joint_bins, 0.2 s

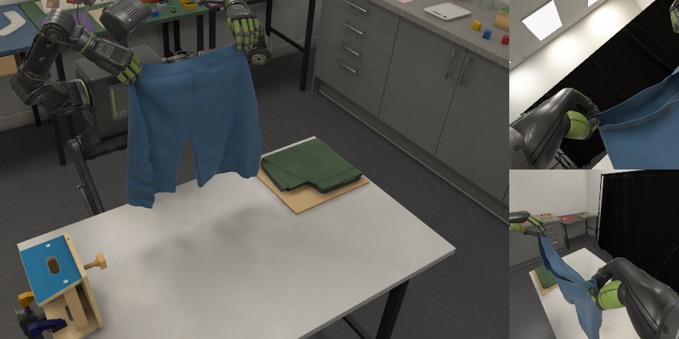R joints 131 29 -71 47 123 -97 23, 462 -130 594, -24 51 -83, 86 50 6, 0, tips 17 45 122, 21 59 126, 4 55 124, -12 52 122, -27 54 109. L joints 117 46 -46 96 74 -89 31, 466 211 588, 58 -18 -80, -76 25 -60, 0, tips 16 -48 121, 23 -60 126, 4 -54 124, -12 -51 122, -27 -53 109. Torso joints 319. Base. Camera 1728 -628 1315, -64 46 -62, 56 83 5

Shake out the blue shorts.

115 126 129 129 92 188 80 0 128 128 128 128 128 128 128 128 128 128 128 128 128 128 128 109 115 119 95 104 174 106 0 128 128 128 128 128 128 128 128 128 128 128 128 128 128 128 128 128 128 128
